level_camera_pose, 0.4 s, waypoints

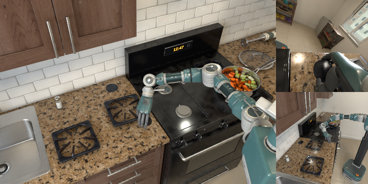R 48 1089 902, -3 100 -9, -26 -9 -96, 70, tips 17 12 109, 22 99 126, 3 94 128, -13 89 124, -21 39 60. Base. Camera 1166, 0 70 72, 100 0 0
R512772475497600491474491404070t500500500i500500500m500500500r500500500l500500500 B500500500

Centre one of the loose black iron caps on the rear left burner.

R524773503494600492434490426055t498504498i500496502m500495500r501496500l501500500
